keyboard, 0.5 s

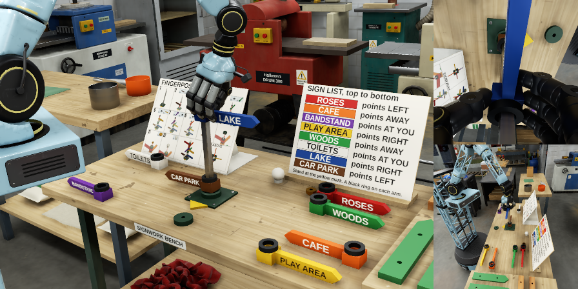R -51 424 1405, -27 95 16, -59 -3 -81, 38, tips 0 -29 175, 30 19 177, 0 32 178, -30 31 178. Base. Camera 711, -3 36 93, 100 7 0

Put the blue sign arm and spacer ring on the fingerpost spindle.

> f121 x15
